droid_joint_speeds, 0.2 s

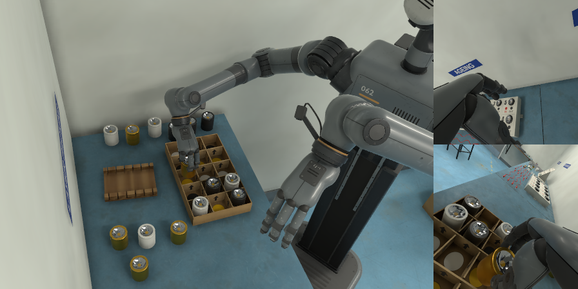R joints -23 52 19 104 90 -77 -70, 367 -474 130, 1 0 -100, 52 86 0, 45, tips 17 15 124, 26 77 125, 6 77 125, -13 42 56. L joints 101 42 -64 74 -107 87 -127, 619 -19 535, 0 0 -100, -100 0 0, 96, tips 17 13 122, 29 -106 123, 6 -107 125, -18 -107 121. Torso joints 785. Base. Camera 1102 118 1186, -58 -39 -71, -63 77 9

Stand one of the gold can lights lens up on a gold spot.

[0.15, -0.15, -0.30, -0.34, -0.15, 0.18, -0.27, 0.68, 0.000, 0.000, 0.000, 0.000, 0.000, 0.000, 0.000, 0.000, 0.000, 0.000, 0.000, 0.000, 0.00, 0.01, 0.00, 0.01, 0.00, 0.00, 0.00, 0.00, 0.000, 0.000, 0.000, 0.000, 0.000, 0.000, 0.000, 0.000, 0.000, 0.000, 0.000, 0.000, 0.000, 0.000, 0.000, 0.00]
